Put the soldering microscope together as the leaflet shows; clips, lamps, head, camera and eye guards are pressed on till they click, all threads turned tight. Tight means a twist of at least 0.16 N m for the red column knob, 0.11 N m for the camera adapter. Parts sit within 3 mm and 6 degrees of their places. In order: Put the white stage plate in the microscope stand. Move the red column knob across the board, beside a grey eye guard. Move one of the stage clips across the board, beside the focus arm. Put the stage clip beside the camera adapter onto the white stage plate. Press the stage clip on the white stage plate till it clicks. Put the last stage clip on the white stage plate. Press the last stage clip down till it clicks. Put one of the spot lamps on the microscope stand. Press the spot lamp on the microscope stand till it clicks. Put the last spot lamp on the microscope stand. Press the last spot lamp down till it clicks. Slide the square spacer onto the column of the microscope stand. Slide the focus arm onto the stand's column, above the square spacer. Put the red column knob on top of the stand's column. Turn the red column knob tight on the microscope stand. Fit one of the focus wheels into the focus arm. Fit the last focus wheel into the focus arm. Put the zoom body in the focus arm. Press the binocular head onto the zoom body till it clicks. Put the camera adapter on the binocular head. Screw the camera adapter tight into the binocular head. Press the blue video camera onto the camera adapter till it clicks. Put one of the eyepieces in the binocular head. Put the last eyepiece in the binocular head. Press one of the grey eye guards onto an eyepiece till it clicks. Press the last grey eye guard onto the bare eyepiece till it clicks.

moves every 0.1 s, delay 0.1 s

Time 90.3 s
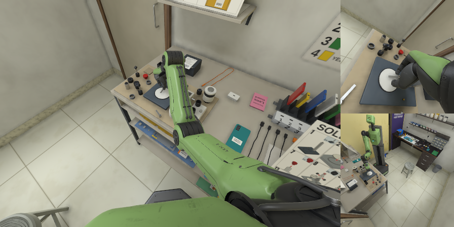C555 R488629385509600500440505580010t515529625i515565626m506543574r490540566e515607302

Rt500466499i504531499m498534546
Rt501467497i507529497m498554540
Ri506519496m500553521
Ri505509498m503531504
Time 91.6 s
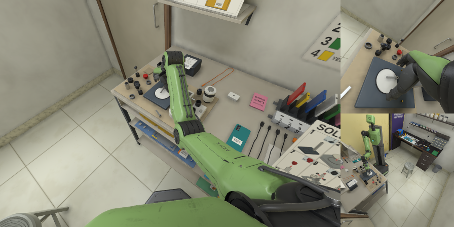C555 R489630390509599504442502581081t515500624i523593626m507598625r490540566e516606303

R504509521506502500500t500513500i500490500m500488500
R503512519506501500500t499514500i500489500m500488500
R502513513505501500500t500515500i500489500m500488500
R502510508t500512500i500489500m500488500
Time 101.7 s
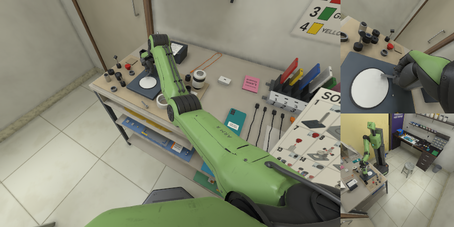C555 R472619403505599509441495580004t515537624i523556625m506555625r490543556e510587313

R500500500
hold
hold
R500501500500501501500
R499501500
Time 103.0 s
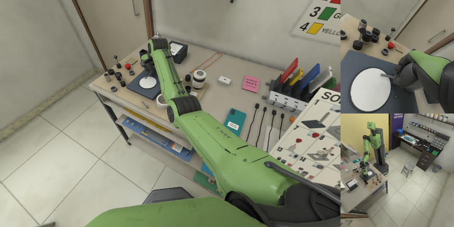C555 R472621403504599510441494581004t515537624i523556625m506555625r490543556e510588313

hold
Rt499507498i499495498m500497499
Rt500503499i500498499m500499499
Rt500499500i500501500m500501500
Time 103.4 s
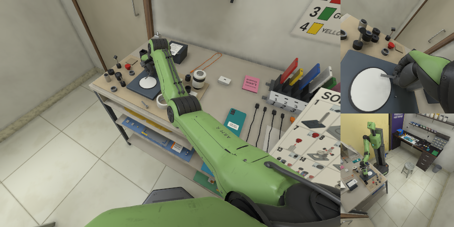C555 R472621403504599510441494581004t514536624i523555625m506555625r490543556e510588313

Rt500498500i500503500m500502500
Rt500497500i500504500m500503500
hold
Rm500503500
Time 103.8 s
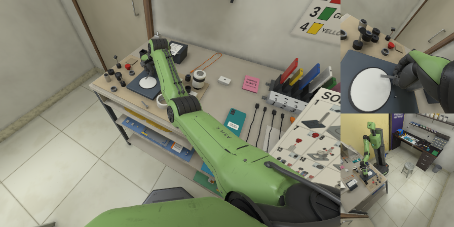C555 R472621403504599510441494581010t514534624i523559625m506558625r490543556e510588313

Rt501500500i500502500m500503500r500498505
Rt501500500r500499505
R500498500t501499500r500499505
R500495500m501501501r500499505
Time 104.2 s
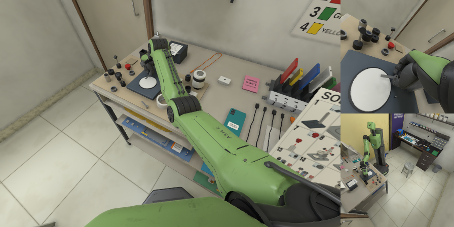C555 R472621403504599510441494581013t515533624i523561625m506561625r490542560e510588313

R500492500r500499505
R501491499499501501500t500500501r500499504
R506492497495505502500
R512495495492509503500
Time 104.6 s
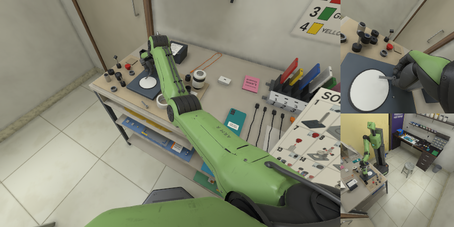C555 R473618402503600507444496583015t515532625i523561625m507562626r490541565e511587313

R511498496494507502500
R505500498497503501500r500500501
hold
hold
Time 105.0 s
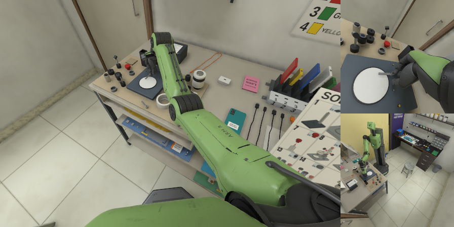C555 R475617401501600501450500587014t515532625i523561625m507562626r490541566e512587314

R499501500
R499503500501499500500
R499505500
R500506500
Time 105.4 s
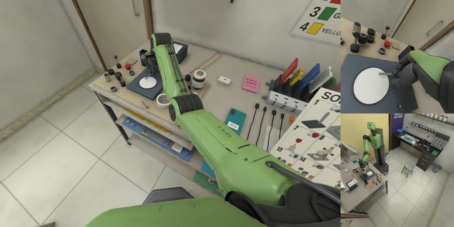C555 R475618401501600501449499586014t515532625i523561625m507562626r490541566e512587314

R500507500
R500509499i500501501
R501512499i501502501
R501515499498500499500
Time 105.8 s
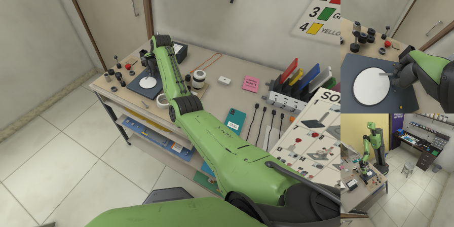C554 R475619401501600503449498586014t515532625i523560624m507562626r490541566e512588314

R501517499
R501519499i501503502
R501522499i501504503
R502524498i501505503
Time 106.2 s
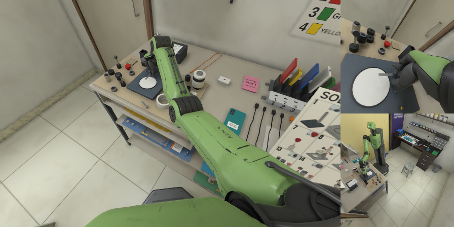C554 R474619402500600504450496586013t515532625i523558624m507562626r490541566e511588314

R502525498i501507503
R502525498i502508503
R502519498i502509503
R502512498i502510503
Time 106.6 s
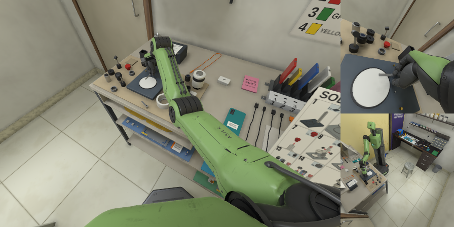C554 R474619402500600504450496586013t515532625i523558625m507562626r490541566e511589314

R502505499i502510502
R501499499
R500496500i502509502
R500494501i502506501
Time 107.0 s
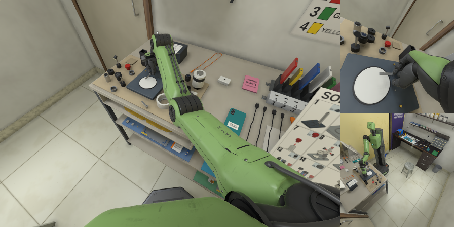C555 R475618400501600501449500586018t515532625i525568627m507562626r490541566e512587313

Ri499496499
Ri499493498
hold
Ri499497499
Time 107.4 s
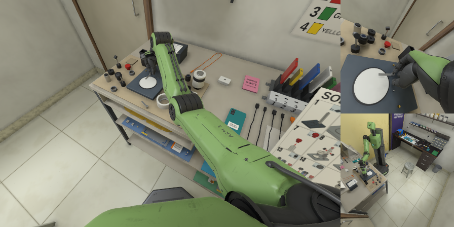C555 R475617401501600501449500586016t515532625i524564626m507562626r490541566e511587314

R500499499
R501496494499499500500
R501493487497499500500
R502492479495498499500
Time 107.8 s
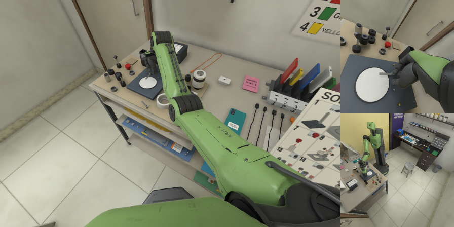C555 R475615398502600499448502586015t515532625i523562625m507562626r490541566e511588313

R503493473493497499500
R503495474494498499500
R502497479495498500500
R501499487
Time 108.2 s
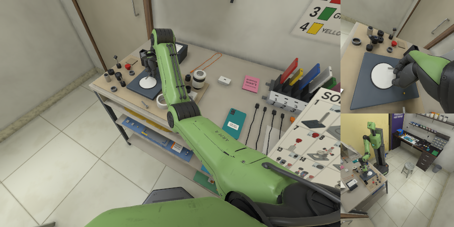C555 R477613387503600491446509583015t515532625i523562625m507562626r490541566e510593310

hold
R500500500499500500500
hold
R500500500
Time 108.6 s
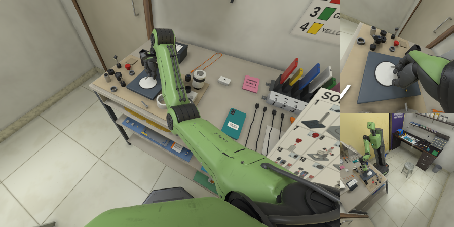C555 R477613386503599490445510583015t515532625i523562625m507562626r490541566e510593309

hold
R500496500e500496500
R500488500e500488500
R500479500e500480501
R500474500e500476501
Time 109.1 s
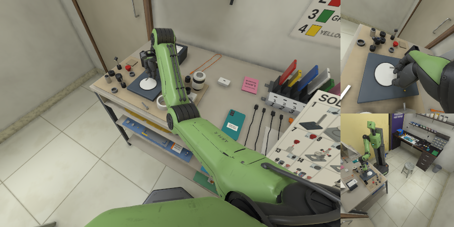C555 R477612386503599490446510583015t515532625i523562625m507562626r490541566e510593310

R500472500e500475502
R500476500e500477501
R500479500e500478500
R500481500e500479500
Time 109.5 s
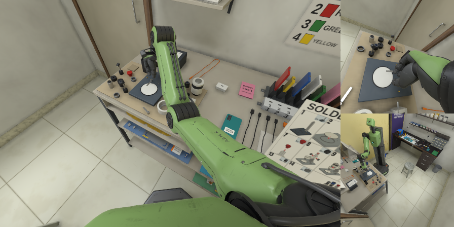C555 R477611386503599490446510583015t515532625i523562625m507562626r490541566e510594310

R500485500e500481499
R500493500
hold
hold
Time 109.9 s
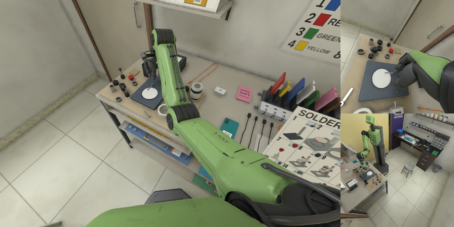C555 R477613386503599490446510583015t515532625i523562625m507562626r490541566e510593310

hold
hold
hold
B500500504
B500500513
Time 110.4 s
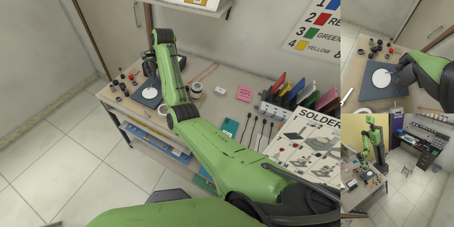C555 R477613386503599490446510583015t515532625i523562625m507562626r490541566e510593310

B500500524
R498500500 B500500534
B500500543
R499500500 B500500550
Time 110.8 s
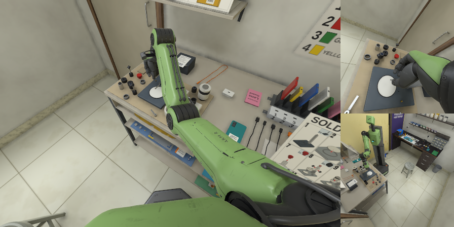C555 R477613386503599490445510583015t515532625i523562625m507562626r490541566e510593310

B500500558
B500500565
R499500500 B500500570
B500500575
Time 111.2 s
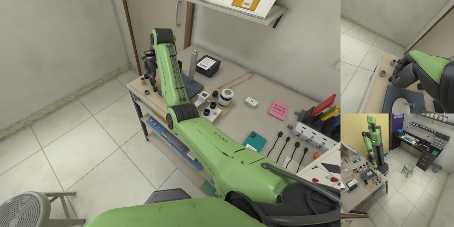C555 R476613386503599490445510583015t515532625i523562625m507562626r490541566e510593309

B500500578
B500500580
B500500580
B500500579
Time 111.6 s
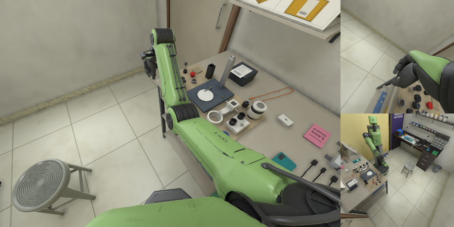C555 R476613386503599490445510583015t515532625i523562625m507562626r490541566e510593310

B500500578
B500500575
B500500570
B500500565
